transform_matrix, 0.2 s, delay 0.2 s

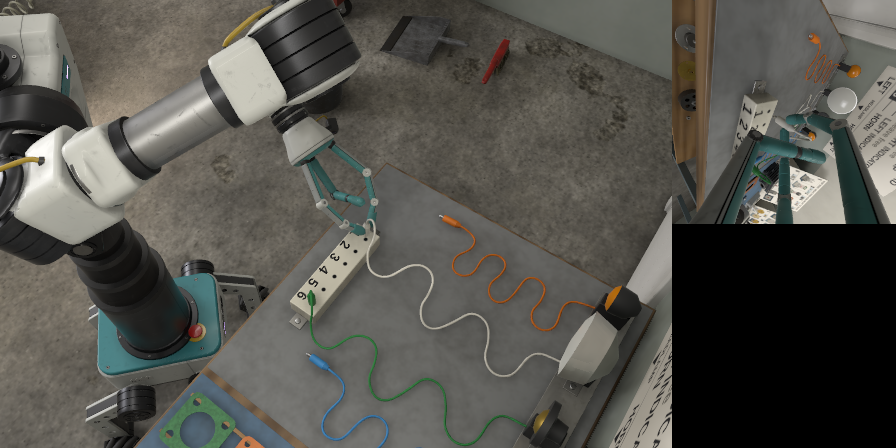R 483 -138 69, 40 -73 -55, 24 -50 83, 38, tips 0 53 154, 10 4 198, -11 7 199. Base. Camera 368 -678 935, 7 54 -84, 98 -20 -5
matrix: 0.883 0.239 0.404 0.483 0.469 -0.497 -0.730 -0.138 0.026 0.834 -0.551 0.069; gripper: 0.038; thumb: 0.000 0.053 0.154; index: 0.010 0.004 0.198; middle: -0.011 0.007 0.199
base: 0.000 0.000 0.000

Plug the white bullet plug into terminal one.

matrix: 0.878 0.177 0.444 0.482 0.468 -0.506 -0.725 -0.137 0.096 0.844 -0.527 0.059; gripper: 0.023; thumb: 0.000 0.053 0.155; index: -0.002 0.004 0.194; middle: 0.000 0.005 0.195
